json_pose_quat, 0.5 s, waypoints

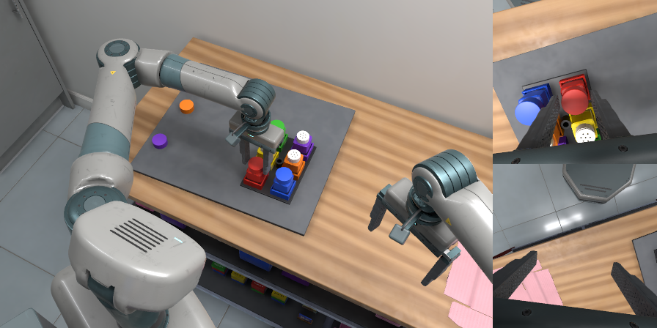R 509 -115 1098, 0 0 -100, 0 100 0, 128. L 490 319 897, 0 0 -100, -37 93 0, 53. Base. Camera 68 -253 1958, 31 46 -83, 81 -59 -2
{"right": {"position": [0.509, -0.115, 1.098], "rotation": [0.001, 0.000, -1.000, 0.001], "gripper": 0.128}, "left": {"position": [0.490, 0.319, 0.897], "rotation": [0.001, 0.191, -0.982, -0.001], "gripper": 0.053}, "base": [0.000, 0.000, 0.000]}

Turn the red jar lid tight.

{"right": {"position": [0.510, -0.115, 1.098]}, "left": {"rotation": [0.003, 0.174, -0.985, -0.001], "gripper": 0.038}}
